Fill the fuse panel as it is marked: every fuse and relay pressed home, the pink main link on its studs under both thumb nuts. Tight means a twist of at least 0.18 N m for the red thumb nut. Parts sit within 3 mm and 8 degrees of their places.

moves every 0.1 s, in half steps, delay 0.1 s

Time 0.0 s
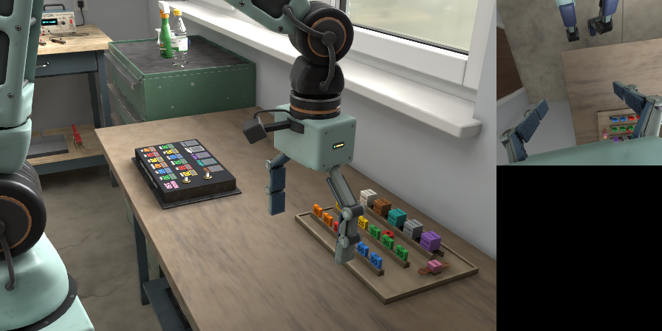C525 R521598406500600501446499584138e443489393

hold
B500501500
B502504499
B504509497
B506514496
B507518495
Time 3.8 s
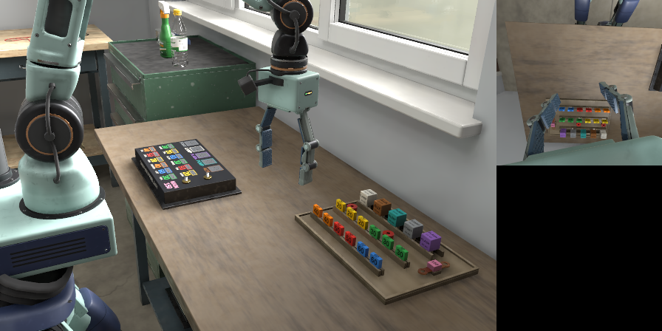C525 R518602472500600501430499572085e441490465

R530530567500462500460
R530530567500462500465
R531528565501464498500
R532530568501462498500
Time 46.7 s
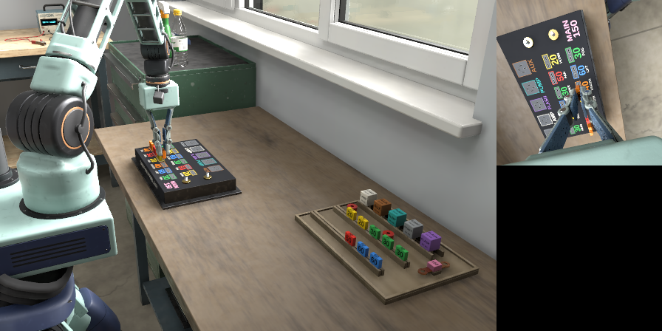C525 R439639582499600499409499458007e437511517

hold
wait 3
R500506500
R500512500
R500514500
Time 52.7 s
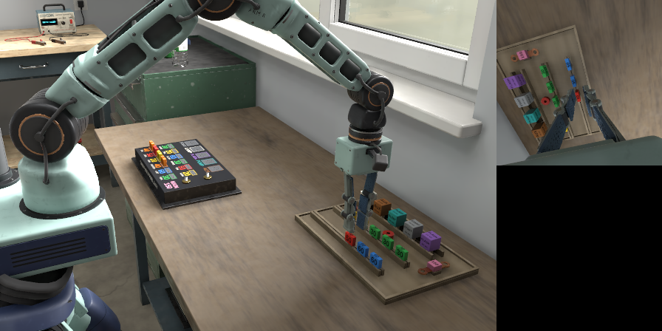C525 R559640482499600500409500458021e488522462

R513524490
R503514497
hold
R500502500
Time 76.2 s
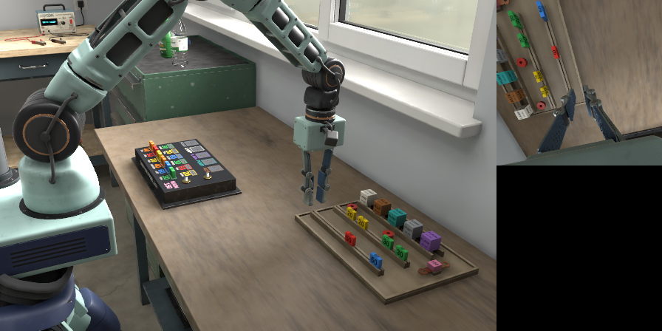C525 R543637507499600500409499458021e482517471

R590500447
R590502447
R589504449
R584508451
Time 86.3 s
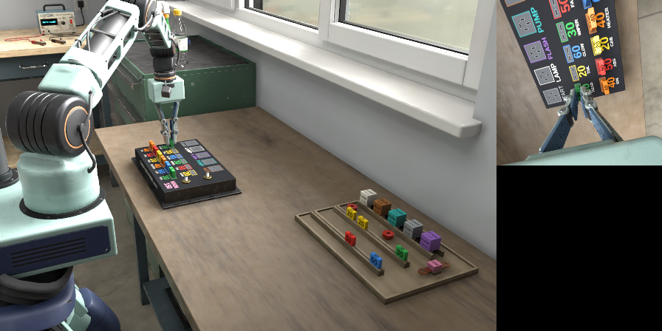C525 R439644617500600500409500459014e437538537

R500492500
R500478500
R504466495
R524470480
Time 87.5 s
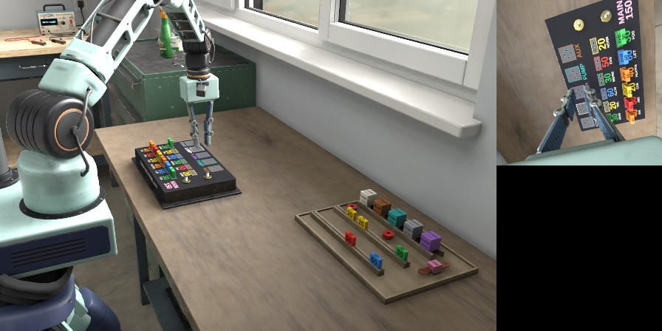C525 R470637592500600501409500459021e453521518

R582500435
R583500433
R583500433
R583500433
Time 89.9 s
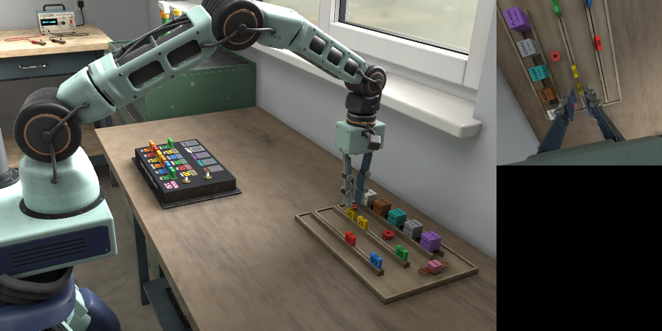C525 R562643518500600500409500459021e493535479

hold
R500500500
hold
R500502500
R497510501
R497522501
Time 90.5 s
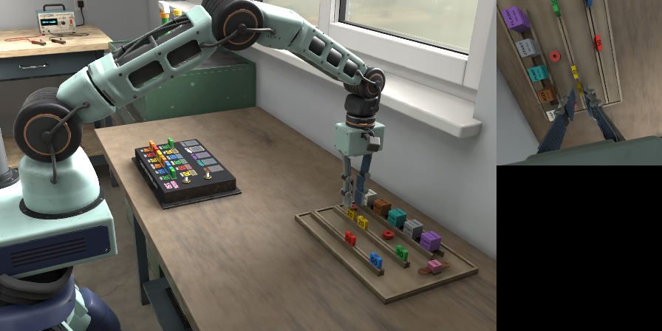C525 R562643518500600500409500459021e493535479

R497528501500498500500
R500526500
R500520500
R500510500
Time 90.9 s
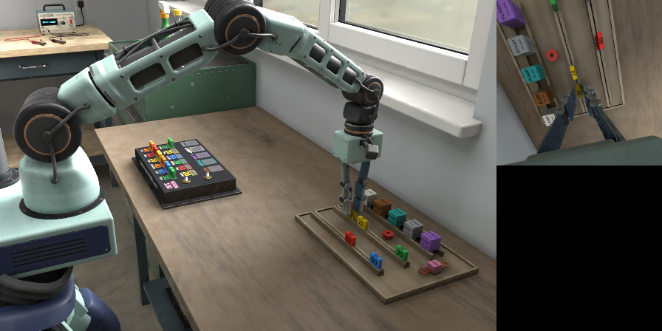C525 R562649518500600500409500458021e494538480

hold
R500500500
R500500500500500500479
hold
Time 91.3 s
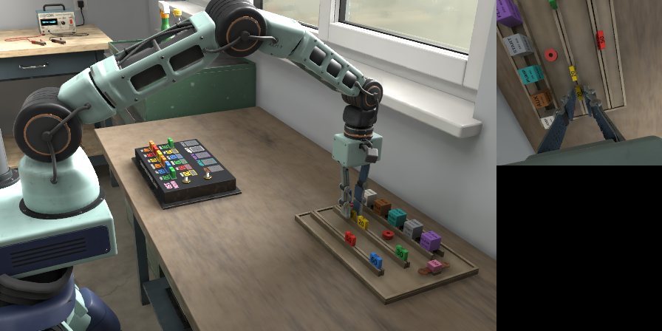C525 R562650518500600500409500459021e494538480

hold
hold
hold
hold
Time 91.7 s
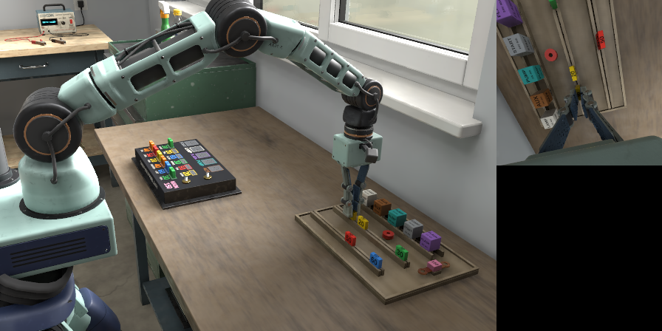C525 R562650518500600500409500458008e494538480

hold
hold
R500492500
R500480500
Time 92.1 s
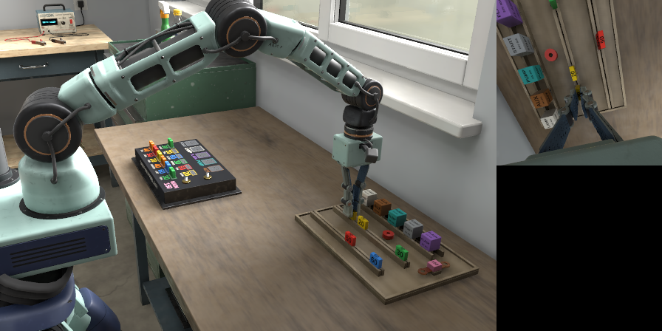C525 R562650518500600500409500458007e494538480

R500460500
R494446504
R475436518499500502500
R455434535
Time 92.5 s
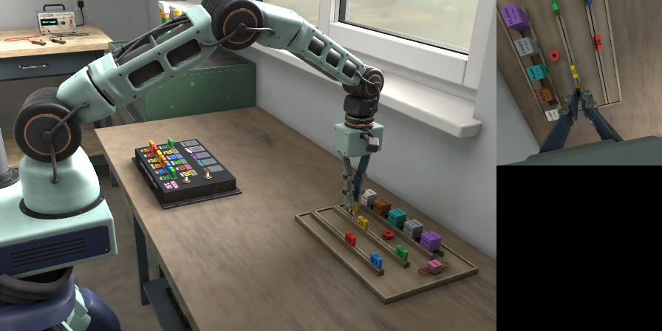C525 R561640519500600500409501459007e491531479

R434450552
R422476560
R417492562
R415498561
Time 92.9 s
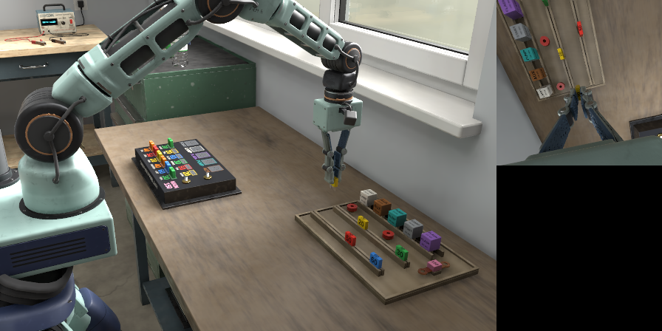C525 R548632529500600500409500458007e484523482

R416500564
R416500564
R416500564
R416500564
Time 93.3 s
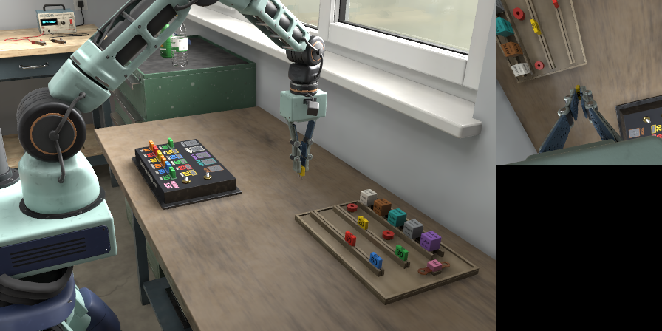C525 R530631543500600499409500458007e476517489

R419500563
R416500564
R416500564
R416500564502500501500
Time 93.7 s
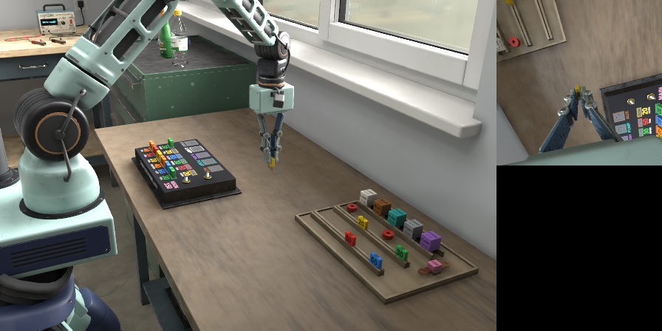C525 R512631556500600499409499458007e469515496

R416500564
R416500564
R416500564
R416500564
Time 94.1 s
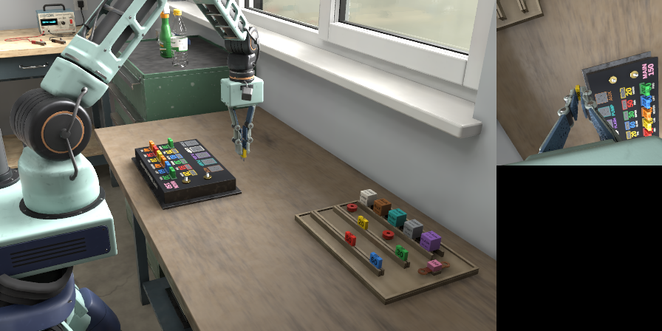C525 R493631570499600500409499458007e462514503

R417500562
R418500565
R415500566
R416500564
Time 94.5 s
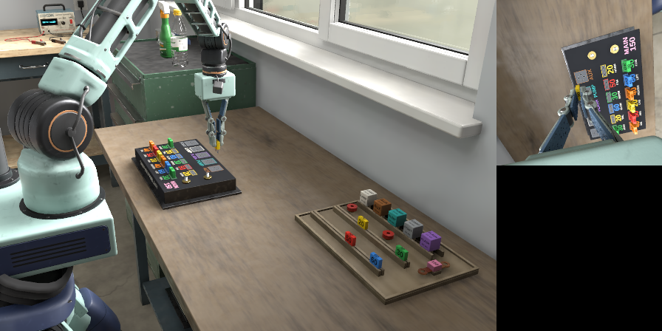C525 R473631586499600499409499458007e453517514

R416500564
R416502564
R421506562
R429510554502500501500
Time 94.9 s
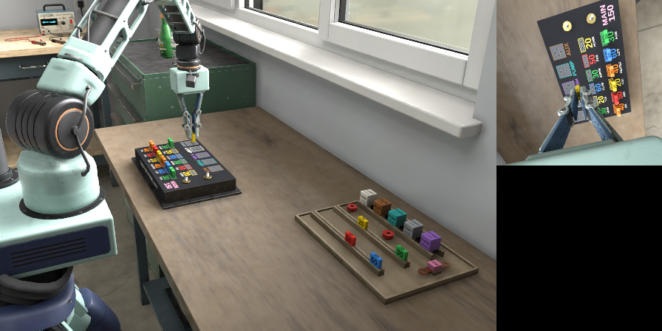C525 R454632600499600499409499458007e445522524

R446520540
R465528526
R484528513
R497522503
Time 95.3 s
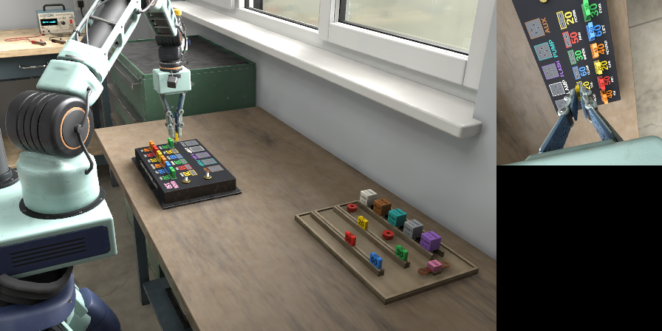C525 R444636607499600499409499458007e442527529

R500514500
R500508500
hold
hold
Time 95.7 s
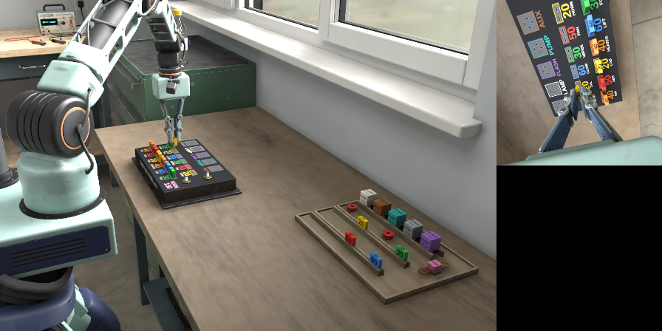C525 R444639608498600500409499459007e442528530

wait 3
R500506500
R499510502499500497500
R499512502
R500512500
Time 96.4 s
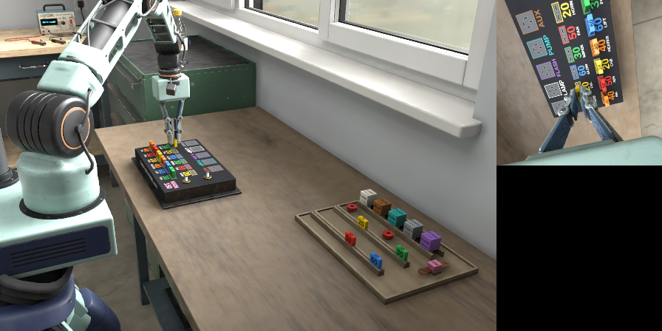C525 R444640608499600500409499459007e442529530

R503512499
R500510500
R500508500
hold
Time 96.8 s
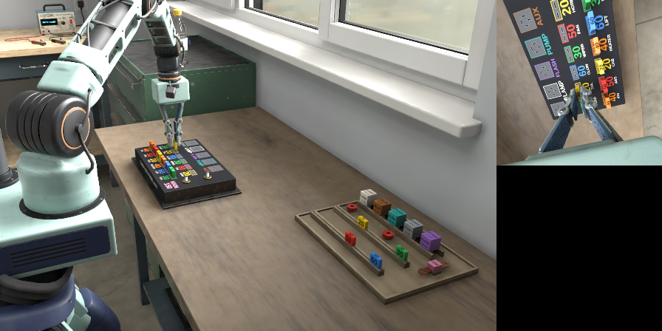C525 R444642608500600499409500459007e441530531

hold
hold
R500516500
R500526500
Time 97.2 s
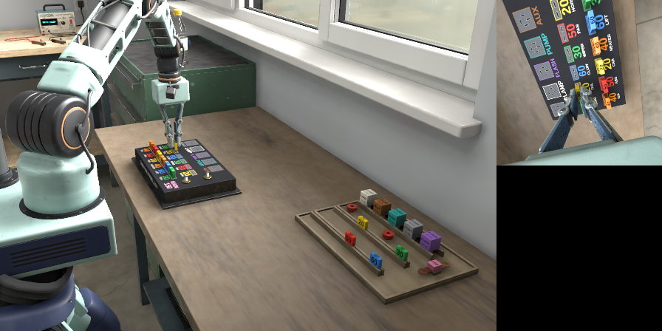C525 R444643608500600499409499459007e441530531

R500528500
R500526500
R500522500
R500518500
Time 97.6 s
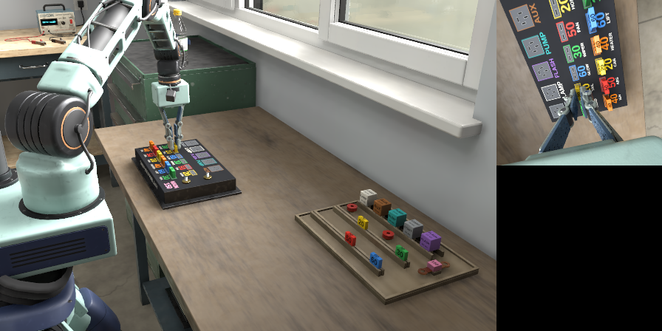C525 R444645608500600500409500459007e441532532

R500508500
R500498500
hold
R500496500
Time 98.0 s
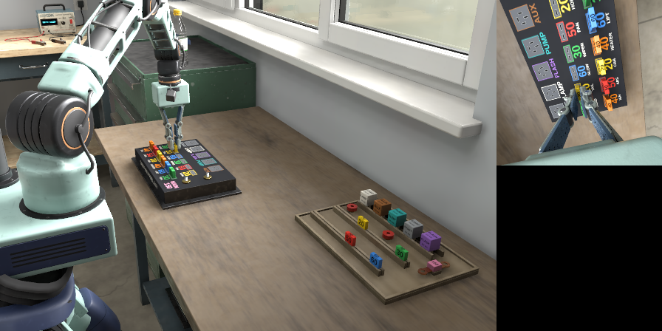C525 R444645608500600499409499459007e442531532

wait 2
R500498500500500500513
hold
R500496500
R500492500
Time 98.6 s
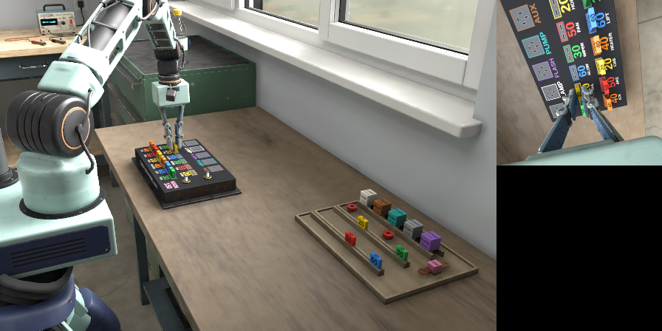C525 R444644608500600499409499459021e442531531

R500478500
R504466495
R520468478
R539482454
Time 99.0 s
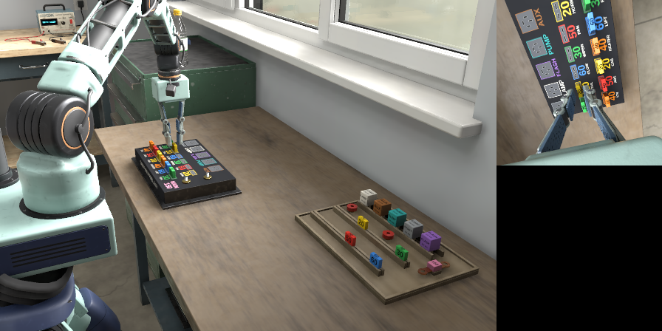C525 R444639607500600500409500459021e442527529

R556490435
R567496424
R571498420
R572500418
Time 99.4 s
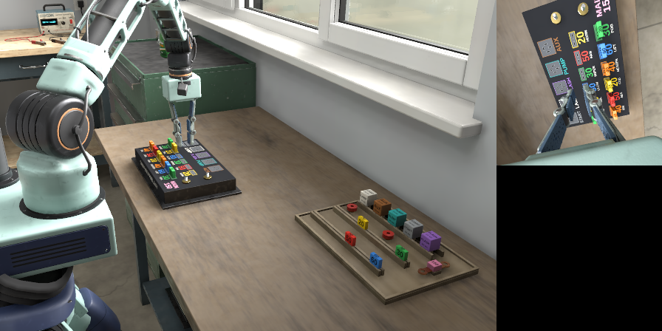C525 R455637595500600500409500459021e447520521

R570500419
R569500421
R571500421
R571500420
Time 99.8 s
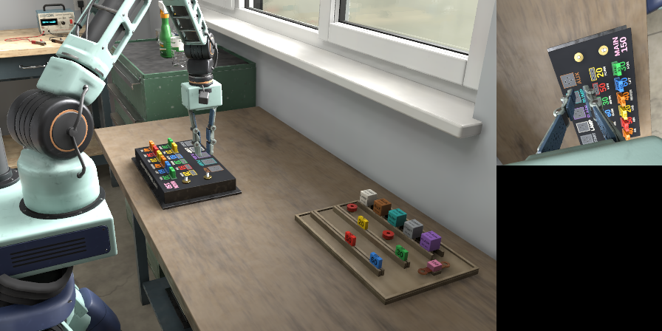C525 R472637575500600500409500458021e455512507

R571500420
R570500419
R571500420
R571500421
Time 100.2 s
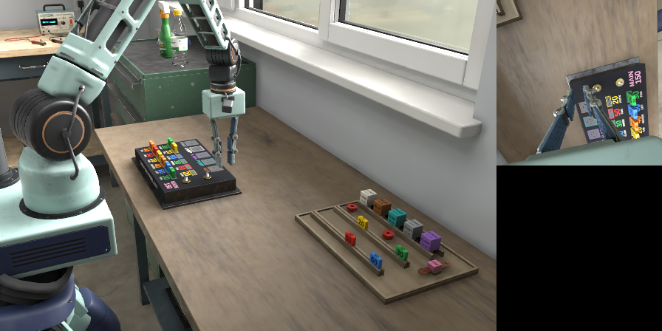C525 R488637558500600500409500458021e461509496

R571500421
R569500421
R569500421499500502500
R571500420
